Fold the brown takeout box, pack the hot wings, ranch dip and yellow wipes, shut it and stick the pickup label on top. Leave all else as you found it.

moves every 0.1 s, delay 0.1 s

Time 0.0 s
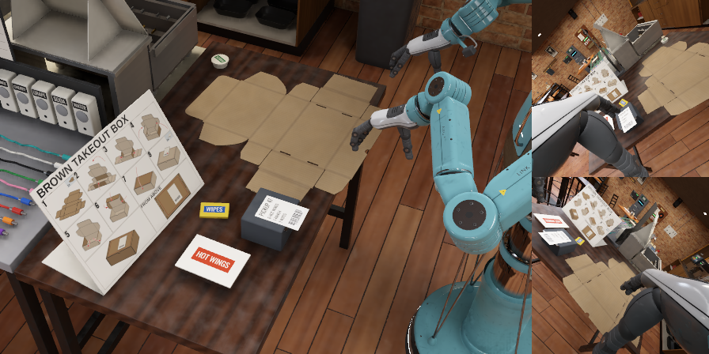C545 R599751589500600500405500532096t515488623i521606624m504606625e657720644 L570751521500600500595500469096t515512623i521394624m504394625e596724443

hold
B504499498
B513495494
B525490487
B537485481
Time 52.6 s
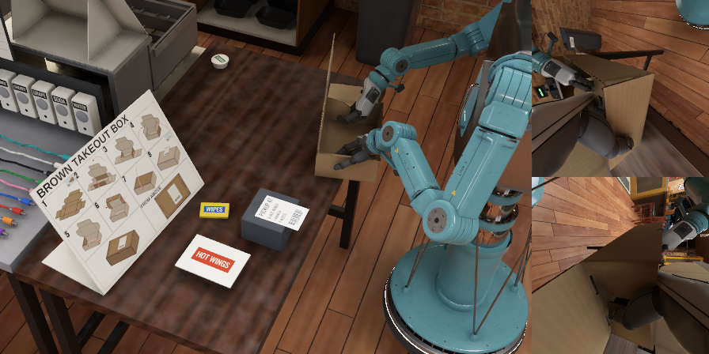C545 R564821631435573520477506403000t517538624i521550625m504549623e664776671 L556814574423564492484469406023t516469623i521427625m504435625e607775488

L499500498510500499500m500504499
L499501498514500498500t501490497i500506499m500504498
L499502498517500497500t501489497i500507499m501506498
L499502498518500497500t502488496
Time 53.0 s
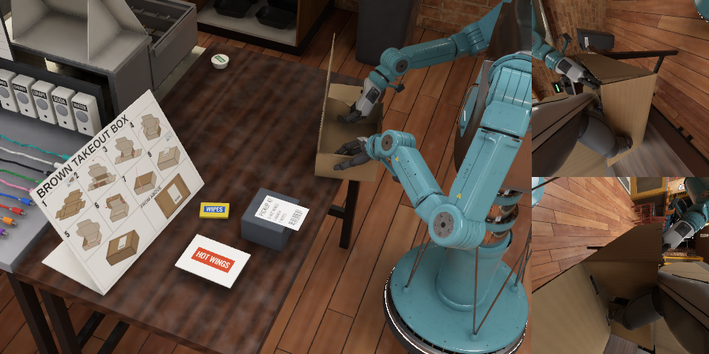C545 R564821631435573520477506403000t517538624i521550625m504549623e664776671 L555814574425566503484487402019t515467623i521430625m504436625e610773481

L499502498518500497500t502487496i500506498m500506498
L499503497519500497500t503486496i500506499m500507498
L499503497519500497500t504486495m500508497
L499503498516500497500t505485495i500506499m500509497
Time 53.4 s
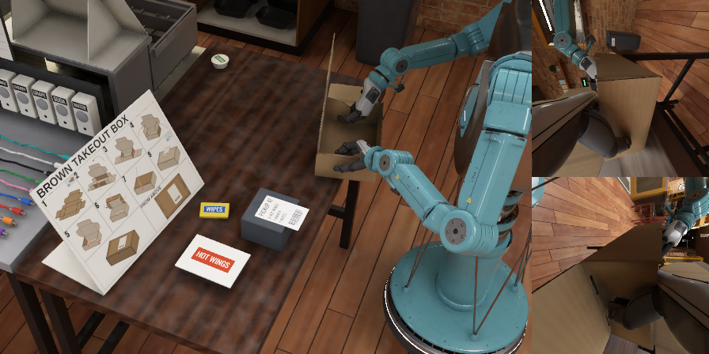C545 R564821631435573520477506403000t517538624i521550625m504549623e664776671 L556814573428566522484514402016t513465623i521432624m504435626e614770475

L499503499512500498500t506484495i500507498m500511496
L499502499507500499500i500508498m500512495
Lt507483494m501513495
hold
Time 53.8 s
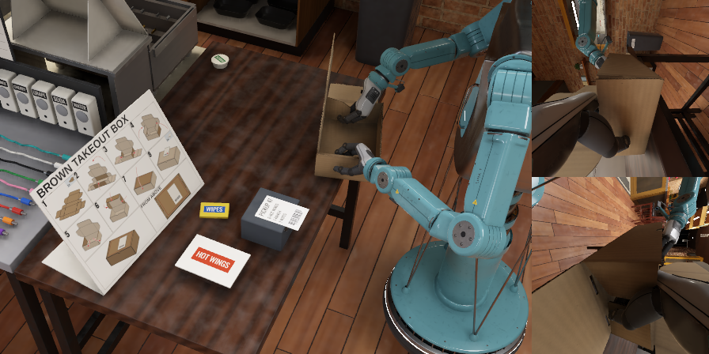C545 R564821631435573520477506403000t517538624i521550625m504549623e664776671 L556814573430564531484529406015t512464622i521434624m504434626e616769474

Lt508482493i499509497m500514494
Lt506486495i499507498m500511496
Lt502495499i500502500m500504499
L499502501t500501500i500499500m501500500
Lt500501500i500499500m500499500
Lt500502500i500498500m500498500
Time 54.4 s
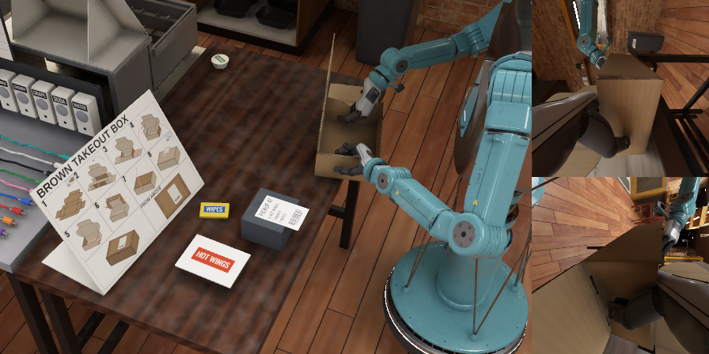C545 R564821631435573520477506403000t517538624i521550625m504549623e664776671 L556814573430564531484529406019t512466623i521432625m505433627e616769474

Lt501502500i500498500m500498499
Lt501503500i500497500m500497499
hold
hold
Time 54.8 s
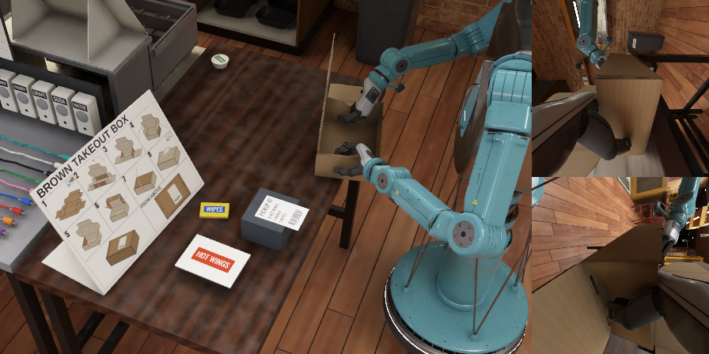C545 R564821631435573520477506403000t517538624i521550625m504549623e664776671 L555814573430564531484529406026t512469623i521428625m505429626e616769474

hold
L499501500499500500500i501501499
L499500503492500501500i501502499
L500499505485500502500m500501500
